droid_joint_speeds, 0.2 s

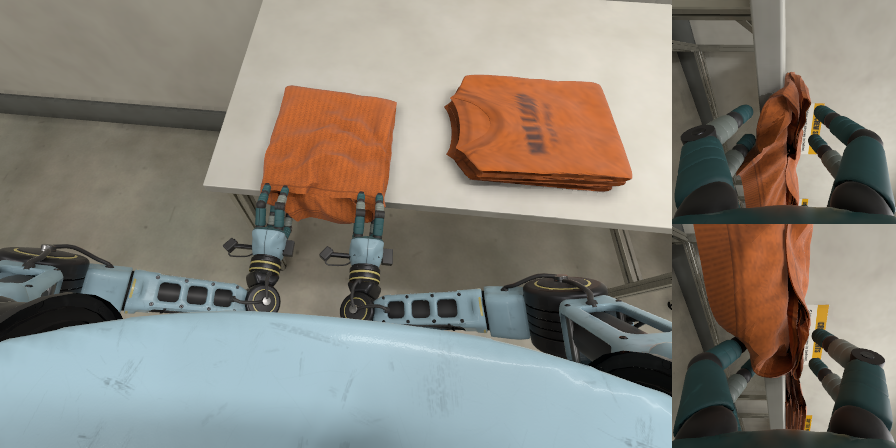R joints 30 18 -105 86 -61 -92 117, 415 -32 802, 100 1 -2, 2 0 100, 55, tips 19 -34 131, 19 37 131, -19 37 131, -19 -36 131. L joints 24 42 -99 99 -70 -85 -57, 414 161 802, 100 0 -2, 2 0 100, 63, tips 19 39 131, 19 -40 131, -19 -41 131, -19 37 131. Torso joints 712. Base. Head 6 66. Camera 111 7 1389, 40 4 -91, 10 -99 0

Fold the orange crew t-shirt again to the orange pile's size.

[0.00, 0.02, 0.00, 0.03, 0.00, 0.00, -0.02, 0.59, 0.000, 0.015, 0.000, 0.000, -0.014, 0.000, 0.000, -0.014, 0.000, 0.000, 0.014, 0.000, 0.00, 0.02, 0.00, 0.04, 0.00, 0.00, -0.02, 0.52, 0.000, -0.017, 0.000, 0.000, 0.014, 0.000, 0.000, 0.013, 0.000, 0.000, -0.014, 0.000, 0.000, 0.000, 0.000, 0.00, 0.00, 0.00]
